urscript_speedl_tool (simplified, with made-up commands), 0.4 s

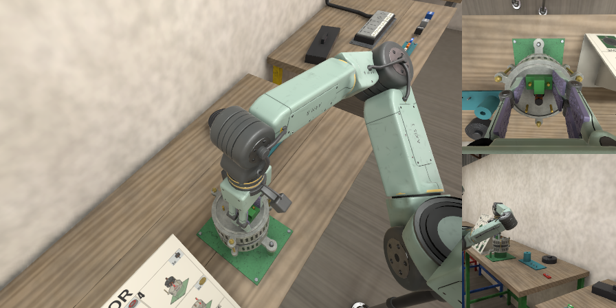R -11 515 233, 0 100 0, -64 0 -77, 50. Base. Camera 700, -8 79 60, 100 10 0

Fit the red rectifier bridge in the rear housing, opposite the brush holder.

speedl(in_tool([0.000, 0.000, -0.037, 0.00, 0.00, 0.00]), a=5)
rq_move(143)
set_base([0.000, 0.000, 0.000])
